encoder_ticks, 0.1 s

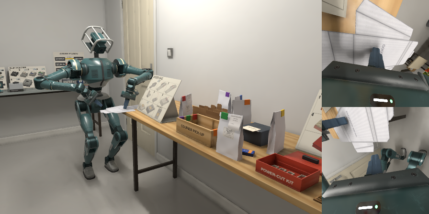R joints 59 64 -76 119 -75 50 -140, 374 -123 34, 0 71 -70, 0 -70 -71, 0. L joints 81 28 -92 89 -87 65 -122, 490 31 15, 0 -35 -94, -1 -94 35, 0. Torso joints 277. Base. Camera 2134 -792 435, -79 56 -22, 58 81 0
2719,2778,1184,3397,1197,2617,453,0,2966,2365,1001,3055,1054,2793,659,0,277,0,0,2048

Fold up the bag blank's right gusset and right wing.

2716,2773,1182,3395,1191,2614,455,0,2962,2372,996,3055,1050,2795,656,0,277,0,0,2048
